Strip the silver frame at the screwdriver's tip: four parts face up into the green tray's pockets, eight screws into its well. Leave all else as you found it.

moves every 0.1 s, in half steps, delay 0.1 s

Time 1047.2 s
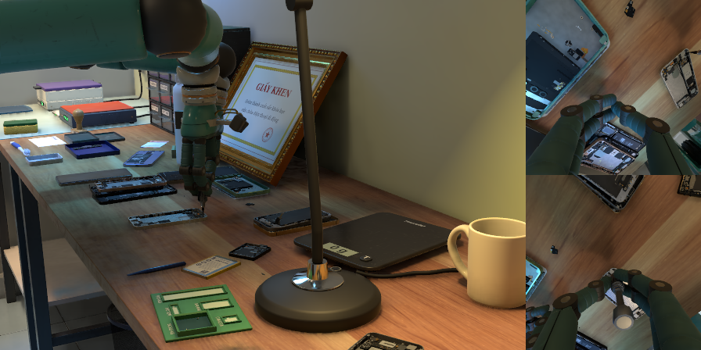C514 R471583556500600500466500406003t500491645i512509646m488513645e470509483 L466587595481595477467472410000t500506645i512496646m488497646e405526628

R500486500t500514493i500495498m500483493
R500486500500508500500
R502490498500542500500
R501496496500580500500
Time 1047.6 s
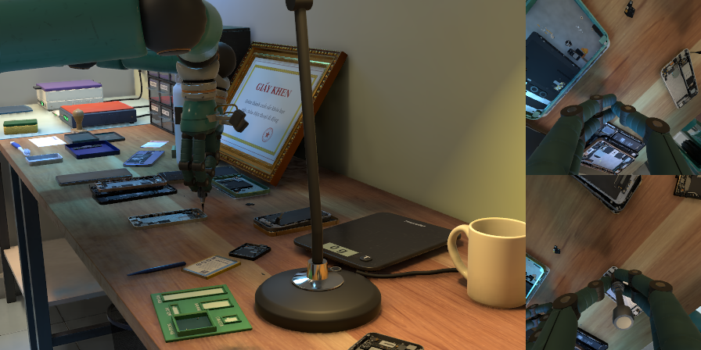C514 R471581556500600500464500407004t500490645i512509646m488513646e470508483 L466587595481595477466472410000t500506645i512496646m488497646e405526628

R499500496500600500500e500494498
R499502496500604500500t500516492i500492497m500481492
R498500498500602500500t500519490i500490496m500479490
R497500496500602500500t500521489i500489495m500478489e500494498
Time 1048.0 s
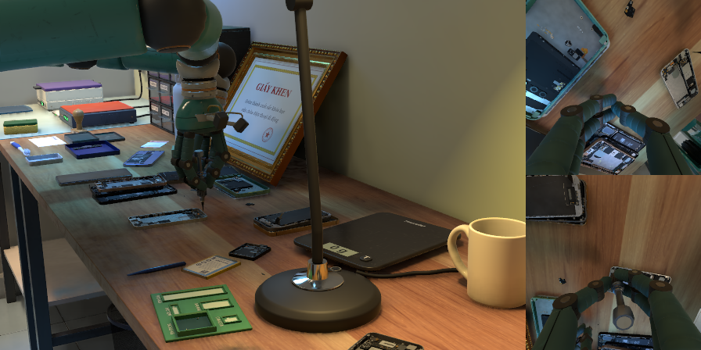C514 R471581555500600500410500457004t500491645i512509646m488513646e470507482 L466587595481595477467472410000t500506645i512496646m488497646e405526628

R498500498500604500500
R498500498502604500500
R496498501502604500500e499494496
R496500499500604500500
